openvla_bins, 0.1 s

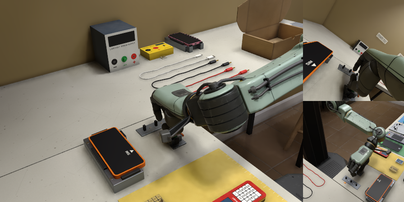R 29 60 723, -11 59 80, -41 -76 50, 3, tips 22 40 128, 24 72 130, 8 52 89, -13 48 79. Camera 461, -6 -85 -52

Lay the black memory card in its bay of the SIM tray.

128 129 127 128 128 128 7 128 128 128 128 128 128 128 128 128 128 128 129
